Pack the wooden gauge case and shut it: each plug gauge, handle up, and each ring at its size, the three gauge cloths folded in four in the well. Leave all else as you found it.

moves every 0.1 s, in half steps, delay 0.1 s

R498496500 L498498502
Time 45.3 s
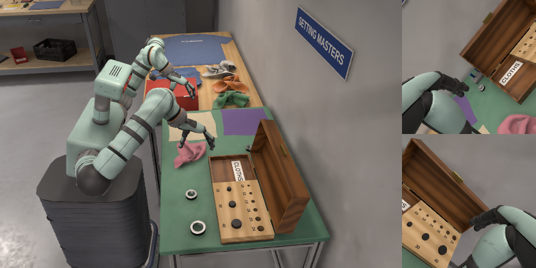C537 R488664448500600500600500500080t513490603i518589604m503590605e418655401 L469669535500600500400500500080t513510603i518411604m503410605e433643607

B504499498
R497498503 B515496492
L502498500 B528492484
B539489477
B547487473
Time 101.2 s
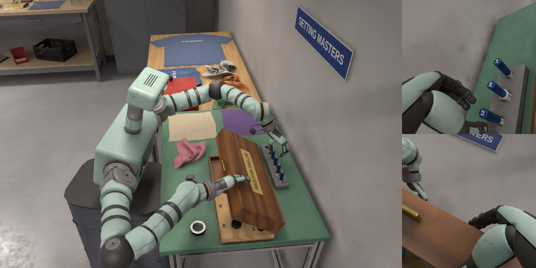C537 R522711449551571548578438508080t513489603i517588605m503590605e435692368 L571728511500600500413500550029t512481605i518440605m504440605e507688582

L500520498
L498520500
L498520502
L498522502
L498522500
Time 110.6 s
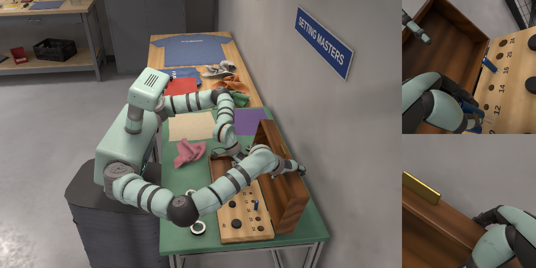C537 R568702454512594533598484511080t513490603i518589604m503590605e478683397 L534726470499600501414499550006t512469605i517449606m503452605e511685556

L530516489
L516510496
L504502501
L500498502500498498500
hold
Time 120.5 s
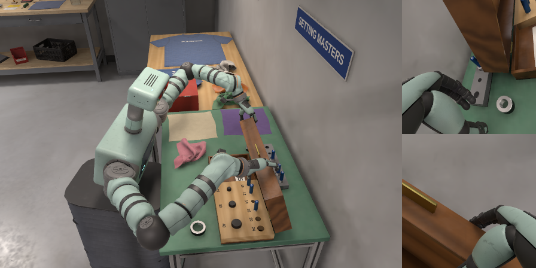C537 R542697451535586538590458510080t513490603i518590604m503590605e455684377 L545720558500600499420500560029t512482605i517440605m504439605e473683621

R454514494506498488500i500503498 L542500497
R455518494505498487500i500503498 L542500497500498498500e536508477
R458524495506498488500 L540500495500496498500
R460526497508496488500i500501499 L533498490
R462526496508496488500i500499500 L525500482
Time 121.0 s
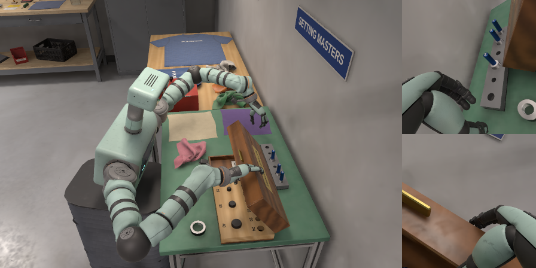C537 R530703450545579542584447509080t513489603i518590604m503590605e443688371 L558721557499600500419500559029t512482605i517440605m504439605e482685616

R468526495506496490500 L520500471500496498500
R475524498504496491500 L520500463
R479520499505498493500 L522502454500496500500
R485514499503498495500 L523504448502496500500
R492508500501498496500 L522504444502496498500
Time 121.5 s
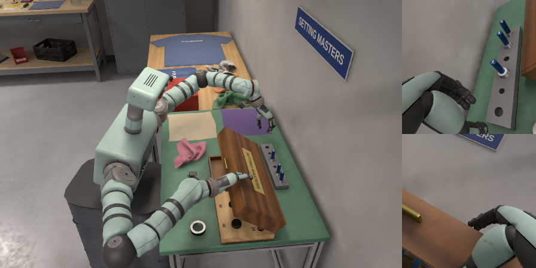C537 R523709449551572548579439508080t513488603i518586605m503590605e436692368 L564722547499600500417499556029t512482605i517440605m504439605e492687608

R496502499t499502501e502516500 L518502443500496498500
L513500440500496498500
R498498500t499503501 L509502439
Rt499504501 L506500437500498498500
L504500438
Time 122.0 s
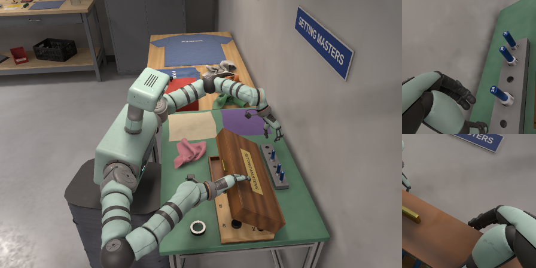C537 R522710449551571548578438508080t513487603i518586605m503590605e435693368 L569723530500600500416500554029t512482605i517440605m504439605e501688596

Rt499504501 L504500438498498500500
Rt499504501 L504502438
L504500438500498498500e522496446
L504500438
L504500438500498498500
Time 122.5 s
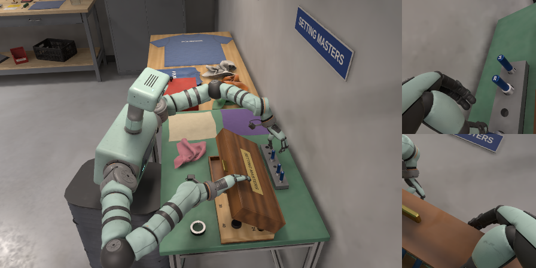C537 R522710449551571548578438508080t513489603i518586605m503590605e435693368 L571724514499600500415500552029t512482605i517440605m504439605e506688585

L504502436
L504500438500498500500
L503500442
L502504446500498498500
L502506454
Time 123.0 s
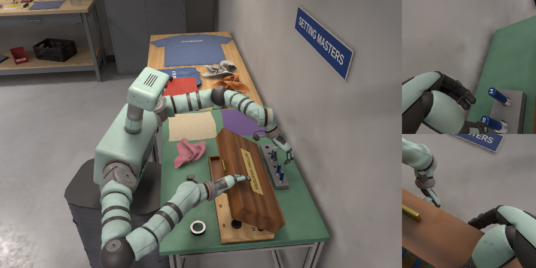C537 R522710449551571548578438508080t513490603i518586605m503590605e435693368 L573725496499600500414499551029t512482605i517440605m504439605e511688569

Rt498502500 L499508467
L498508480
L498506490
Rt499502500 L497502497
hold
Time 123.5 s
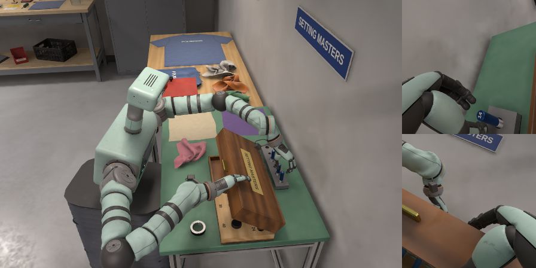C537 R522710449551571548578438508080t512491603i518586605m503590605e435693368 L574728487500600500414500550029t512482605i517440605m504439605e512690561

Rt500502500 L498498502
Rt500503500
Rt500503501
hold
hold
Rt500503500
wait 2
Rt501502501
hold
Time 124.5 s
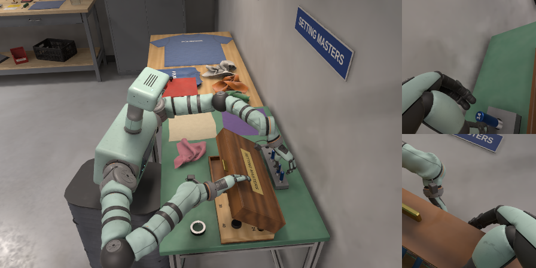C537 R522710449551571548578438508080t513493603i518587605m503590605e435693368 L574728487500600500414500550029t512482605i517440605m504439605e512690561

hold
L497502503
Rt500502500 L498508502
L498512502
L498516502
L497518503
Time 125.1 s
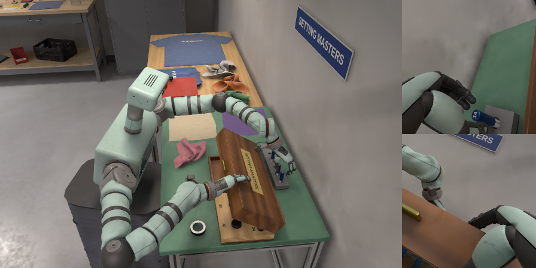C537 R522710449551571548578438508080t513493603i518587605m503590605e435693368 L574731487500600500414500550029t512482605i517440605m504439605e512692561

L497520503
L499520504
L498518502
L498514502
L497508503
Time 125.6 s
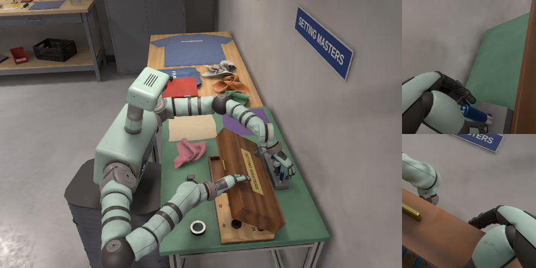C537 R522710449551571548578438508080t513493603i518587605m503590605e435693368 L574737487500600500414500550029t512482605i517440605m504439605e512695561

L497502503
hold
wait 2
Lt500494500i500504500m500503500
Lt500493500i500505500m500505500
Li500505500
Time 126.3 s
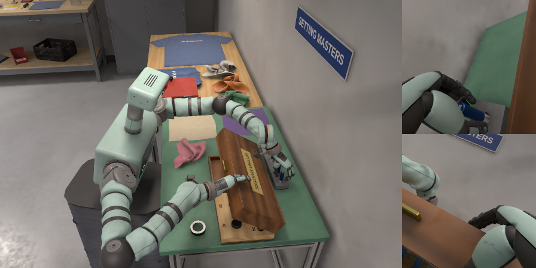C537 R522710449551571548578438508080t513493603i518588605m503590605e435693368 L574738487500600500414500550023t512478605i517442605m504442605e512695561

Lt500495500i500505500m500505500
Lt500495500i500505500m500505500
Lt500495500i500505500m500505500
Lt500495500i500505500m500505500
Li500506500m500505500
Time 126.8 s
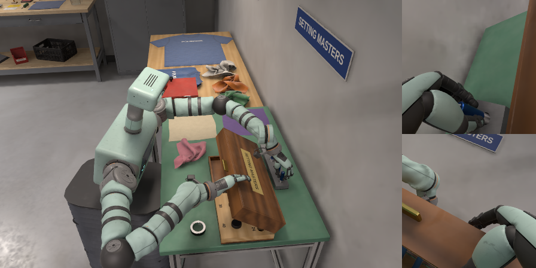C537 R522710449551571548578438508080t513493603i518588605m503590605e435693368 L574738487500600500414500550010t513472605i517449606m504449605e512695561

Lt500497499i500502500m500501500
L498498502t501489496i500506498m500502499
Lt502481492i500509495m500504497
Rt501502501 Lt502479491i499512494m500506496
Lt502484494i499510496m500507497
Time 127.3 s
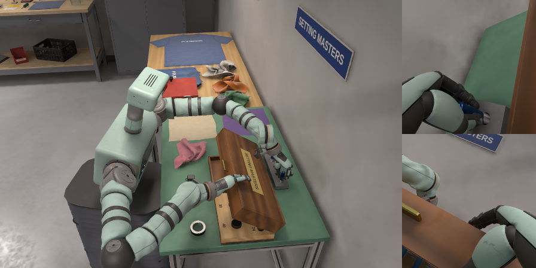C537 R522710449551571548578438508080t513493603i518588605m503590605e435693368 L574738487500600500414500550006t513469604i518451605m504449605e512695561

Lt501487496i499509497m500507498
hold
Rt500502500
hold
hold
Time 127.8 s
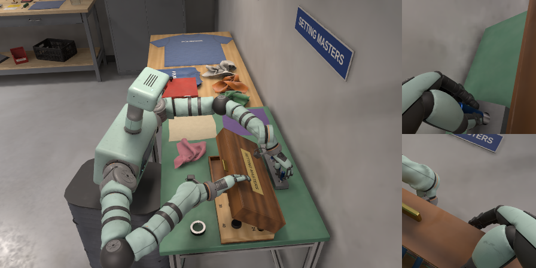C537 R522710449551571548578438508080t513493603i518588605m503590605e435693368 L574738487500600500414500550006t513469605i518451605m503449605e512695561

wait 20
Li499508497m501507496
hold
hold
hold
hold
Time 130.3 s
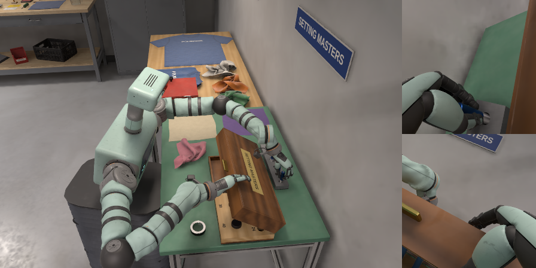C537 R522710449551571548578438508080t513493603i518588605m503590605e435693368 L574738487500600500414500550007t513470605i517451605m503449605e512695561

hold
hold
hold
L498494502
L497486503
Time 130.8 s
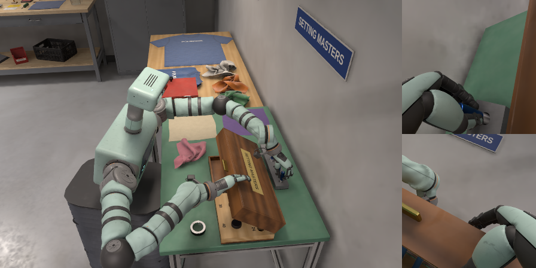C537 R522710449551571548578438508080t513493603i518588605m503590605e435693368 L574738487500600500414500550007t513470605i517451605m503450605e512695561

L497478503
L498474502
L498476502
L497484503
hold
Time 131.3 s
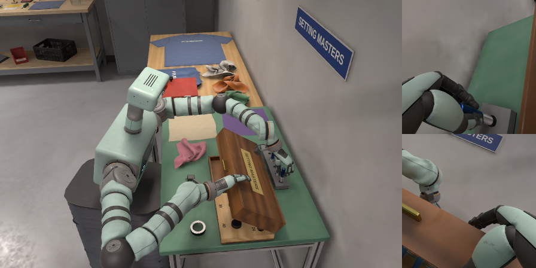C537 R522710449551571548578438508080t513493603i518588605m503590605e435693368 L574733487500600500414500550007t513470605i517451605m503450605e512693561

hold
hold
L497464503t500486495m501506498
L497432507e497464495
L496432519t500485494
L493448534t500486495
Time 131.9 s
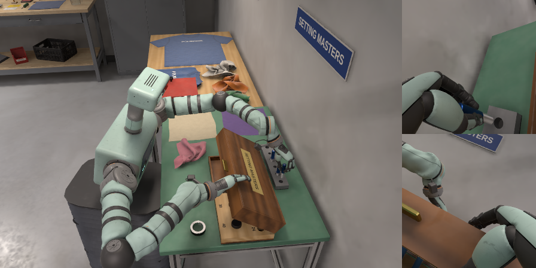C537 R522710449551571548578438508080t513493603i518588605m503590605e435693368 L574724488500600500414500550007t512470605i517451605m504449605e511687562

L494466553m500507497
L493482569t501485494
L491490578t501483493i500509496m500508496
L490496582t502481492i500511496m500509496
Rt499502501 L490498582
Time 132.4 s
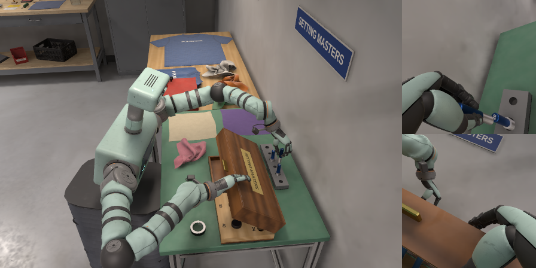C537 R522710449551571548578438508080t513493603i518588605m503590605e435693368 L572718505501600500414501550006t512469604i517452605m504449605e508685579

L490498582t502481492
L490496582
L490496582
Rt500503500 L490498582
Rt501502500 L488498581
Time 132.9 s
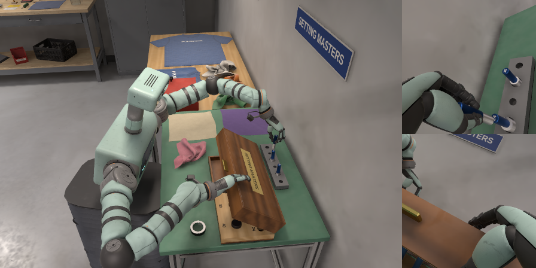C537 R522710449551571548578438509080t512492603i518588605m503590605e435693368 L570718525501600500414501550006t512469604i518452605m503449605e502686593

R500496502 L485498579500502502500
R502492502e509508502 L481498578500506502500e464496547
R506486501499502504500e513506501 L475496578500508500500
R511480502497502507500e519500504 L469496573500510500500
R519474504494502508500 L464498557500508502500
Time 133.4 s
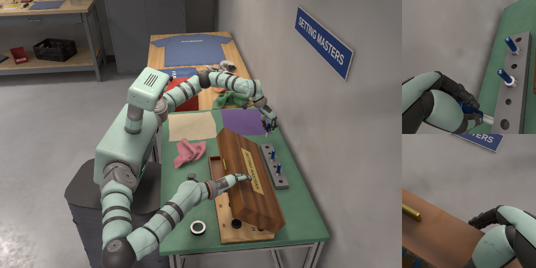C537 R524709449550572547579440508080t513493603i518588605m503590605e438693368 L564718549501600500416501554006t512469604i518452605m503449605e488685611

R526470504494504510500 L457498538500506502500
R530466505494504512500 L453498519500506500500
R534466505493504514500 L448500506
R536466504493504514500 L445498502500502502500
R538470504494502512500 L445498500
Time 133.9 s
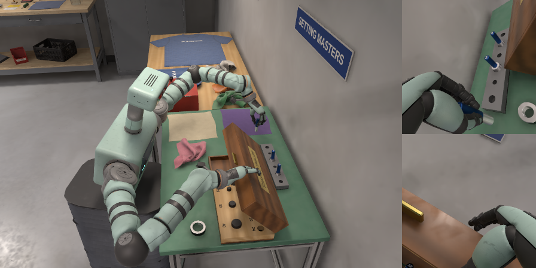C537 R532701450542581541586450509080t513493603i518588605m503590605e449688373 L552718557501600500419501559006t512469604i518452605m503449605e476683619

R542478505494502512500 L445500500500502502500
R546484506495502513500 L446500498500504502500m501510495
R548488505497502515500 L448498496498504500500
R548492503497502513500e546486533 L447498494
R546496504497502513500e542488531 L448500489500502502500
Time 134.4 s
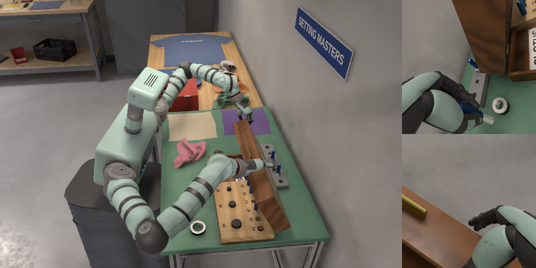C537 R545697452531587537592463510080t513493603i518588605m503590605e462685381 L537719556501600500420501561006t512469604i518452605m504449605e466679624

R546498504497502513500t500499501e542492533 L449500485
R546504504497500513500t500497501 L451500482500498500500
R546506504498500511500t500497500 L452500478
R544508504498502509500t500497499 L453500476498498502500
R542510503496502509500 L455500471498496502500
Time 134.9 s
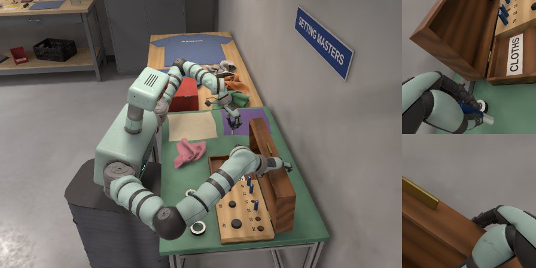C537 R557698453520591535596475511080t513491604i518589604m503590605e471684388 L525720552501600500420501560006t512469604i518452605m504449605e461678625

R535510502498502509500 L470498468500496500500
R529512502498502509500 L486498464500496500500
R520510499 L495500452500494500500t503481492
R512506499498500502500 L500500436500492500500
R504504499 L500500426500490500500e586514456
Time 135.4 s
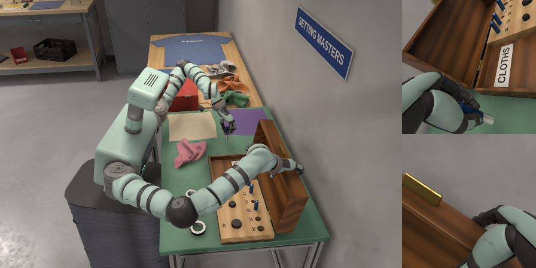C537 R567702454512594533598483511080t513489603i518590604m503590605e478683397 L519721542500600500417500556006t512469604i518452605m504449605e468679623

L501500422498490500500e586508444
R495498497 L502500420500494500500
Ri500499500 L503500421500496500500
L505498421
L507498421
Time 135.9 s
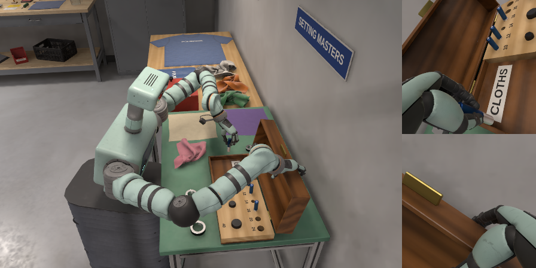C537 R568702454512594532598484511080t513489603i518590604m503590605e479683398 L520722519499600500413499550006t513469604i518452605m504449605e494681603

L505498421
Ri499499500 L505498421
L507498423
L507498423
L507498423
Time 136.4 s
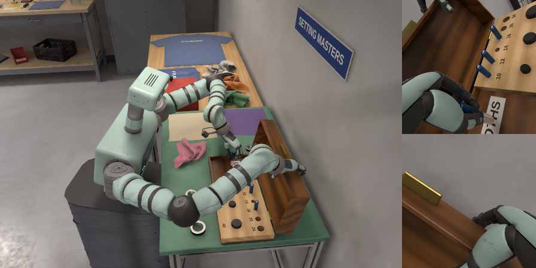C537 R568702454512594532598484511080t513489603i518589604m503590605e479683398 L523723497499600500413499550006t513469604i518452605m504449605e506681581

L507498423
L507498423
L507500423
L509500424
L515500429
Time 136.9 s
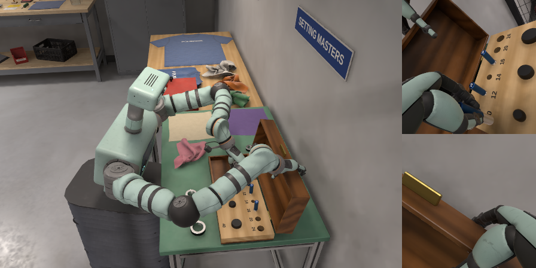C537 R568702454512594532598484511080t513489603i518589604m503590605e479683398 L526723477499600501413499550006t513469604i518452605m504449605e510681563

L525504439
L537508448
L546512461
L549514472
L539516483
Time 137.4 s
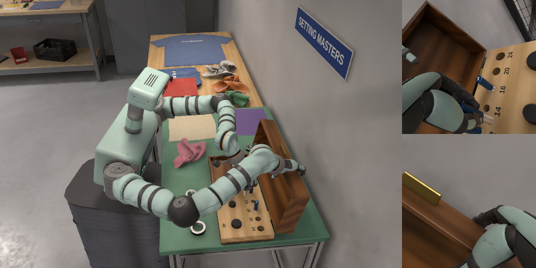C537 R568702454512594532598484511080t513489603i518589604m503590605e479683398 L534726460499600501413499550006t513469604i518452605m504449605e510685547

L524516490
L512508497
hold
hold
Ri500500499 L498498502500500498500
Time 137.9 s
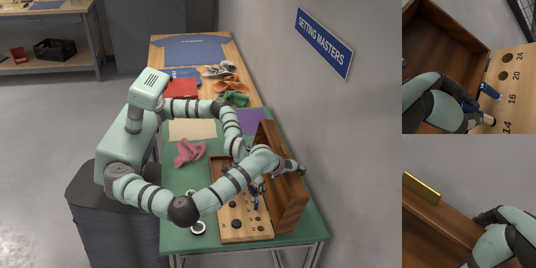C537 R568702454512594532598484511080t513489603i518589604m503590605e479683398 L541730457500600500413500550006t513469604i518452605m504449605e510689543

hold
hold
Ri499500499
Ri499501499 L495496503499500496500
Ri499501499 L493496504498500492500
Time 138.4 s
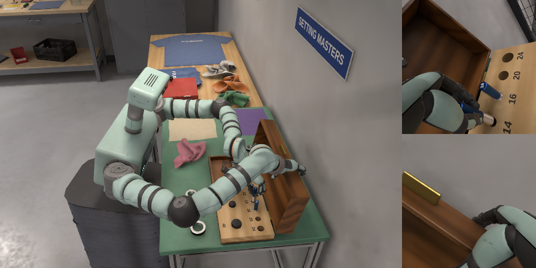C537 R568702454512594532598484511080t513489603i518589604m503590605e479683398 L541730457501600500413501550006t513469604i518452605m504449605e510689544

Ri499502498 L495500503501500494500
L496504501
Ri500502498 L496502501
Ri500502498 L498500500
Ri500502498 L498500502
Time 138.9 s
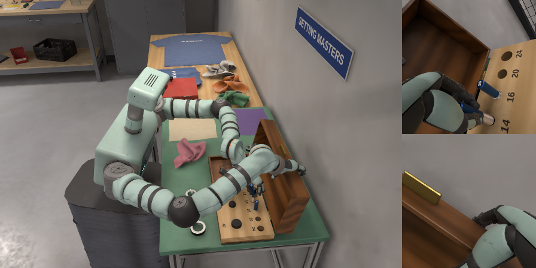C537 R568702454512594532598484511080t513489603i518590604m503590605e479683398 L540731457504600500413504550006t513469604i518452605m504449605e511690544

L497502503
Ri500502498 L496502501
L498502500
L498504502
L498504502
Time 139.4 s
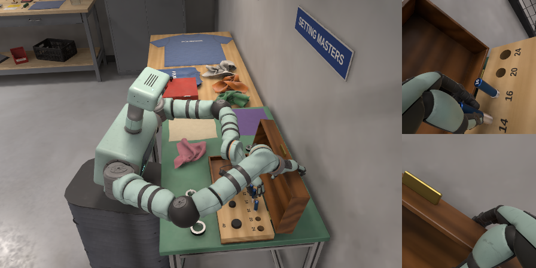C537 R568702454512594532598484511080t513489603i518591604m503590605e479683398 L540733458504600500413504550006t513469604i518452605m504449605e511691544

L498504502
L496506501
L496506501
L498506502
Ri499501499 L498504502
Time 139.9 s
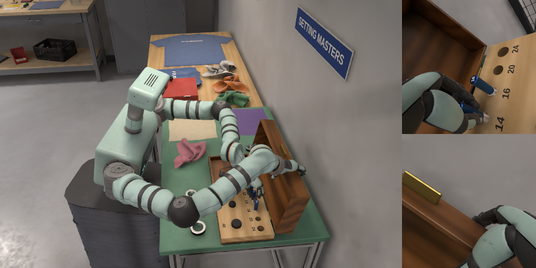C537 R568703454512594532598484511080t513489603i518591603m503590605e479683398 L540735458504600500413504550006t513469604i518452605m504449605e511692544

Ri499501499 L496504501
Ri499501499 L496502501
Ri499501499 L498500500
L498500502
Ri500501499 L498502502
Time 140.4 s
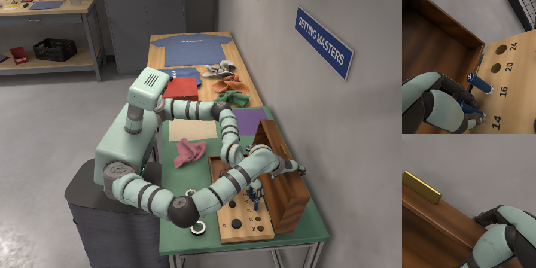C537 R568703454512594532598484511080t513489603i517591603m503590605e479683398 L540737458504600500413504550006t513469604i518452605m504449605e511693544

Ri500501499
Ri500501499 L496502501t503482493
Ri500501499
Ri500501499 L498496502
Ri500501499
